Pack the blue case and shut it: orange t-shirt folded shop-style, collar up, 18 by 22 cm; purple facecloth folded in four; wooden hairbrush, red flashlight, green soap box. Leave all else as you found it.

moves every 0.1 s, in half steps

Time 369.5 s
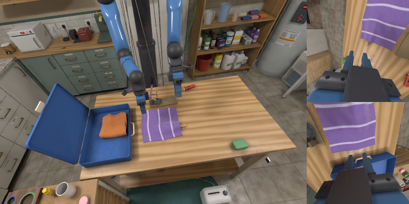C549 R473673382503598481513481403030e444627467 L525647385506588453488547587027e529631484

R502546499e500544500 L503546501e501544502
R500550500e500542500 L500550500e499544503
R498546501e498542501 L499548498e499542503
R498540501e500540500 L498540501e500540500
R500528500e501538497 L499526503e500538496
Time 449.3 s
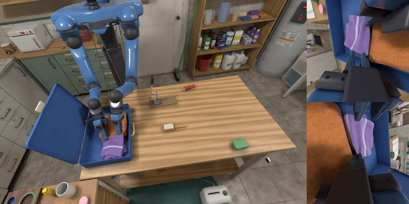C549 R410702353524569432502429429004e366688463 L434690355496582443504557582024e446678459

L504508519504474519500
L504508519505474518500
L500504512504484511500
hold
hold
hold
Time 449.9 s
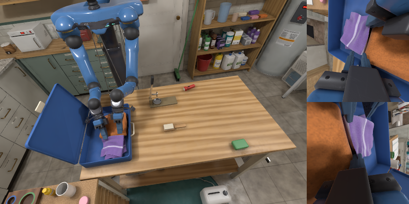C549 R410702353524569432502429429004e366688463 L435691359495583445486554583024e446680461

R501490497501498497500 L502492499497500499503
R499480494502498495500 L503484498497500499506
R498478492503498494500 L502482499497500499500
R501480493503496494500 L501482497497500499500
R501480493502496495500 L501482497497500499500
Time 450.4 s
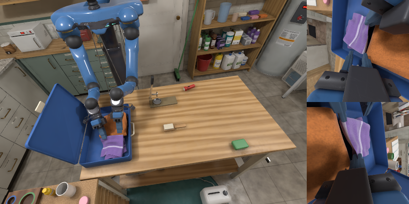C549 R410698352528570434501431428004e366687460 L435689358496582443486556582030e446679461

R498478492502498495500 L503482496497500499505
R499476494503498494500 L503482496497500499500
R501478493503498494500 L501482497496500500503
R500478491503498494500 L501482497
R499480494503498494500 L502484499497500499500
